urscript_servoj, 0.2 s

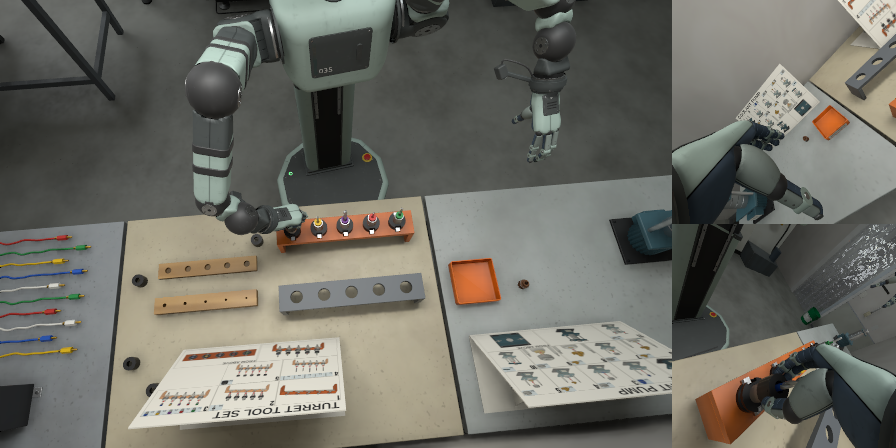R joints 126 8 -20 101 -53 -35 -95, 428 -204 151, 0 0 -100, -22 97 0, 27, tips 13 18 104, 20 57 105, 5 58 105, -9 36 47. L joints 156 -14 -59 124 -56 -11 -15, 429 345 355, 0 0 -100, -100 0 0, 81, tips 13 10 103, 18 -89 104, 3 -89 105, -11 -90 102. Torso joints 761. Base. Camera 785 -162 1087, -33 7 -94, 23 97 0
servoj([2.2033, 0.1411, -0.3413, 1.7650, -0.9331, -0.6069, -1.6520]) # right
rq_move(170) # right
set_thumb([0.013, 0.018, 0.104]) # right
set_index([0.020, 0.057, 0.105]) # right
set_middle([0.005, 0.058, 0.105]) # right
set_ring([-0.009, 0.036, 0.047]) # right
servoj([2.7147, -0.2503, -1.0295, 2.1632, -0.9778, -0.1884, -0.2653]) # left
rq_move(0) # left
set_thumb([0.013, 0.010, 0.103]) # left
set_index([0.018, -0.089, 0.104]) # left
set_middle([0.003, -0.089, 0.105]) # left
set_ring([-0.011, -0.090, 0.102]) # left
set_torso([0.761])
set_base([0.000, 0.000, 0.0000])

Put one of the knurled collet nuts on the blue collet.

servoj([2.2933, 0.1819, -0.3473, 1.9821, -0.8225, -0.2732, -1.4364]) # right
rq_move(217) # right
set_thumb([0.015, 0.032, 0.101]) # right
set_index([0.019, 0.050, 0.104]) # right
set_middle([0.005, 0.051, 0.103]) # right
set_ring([-0.008, 0.035, 0.048]) # right
servoj([2.7144, -0.2500, -1.0294, 2.1621, -0.9776, -0.1885, -0.2646]) # left
set_base([0.000, 0.000, -0.0001])
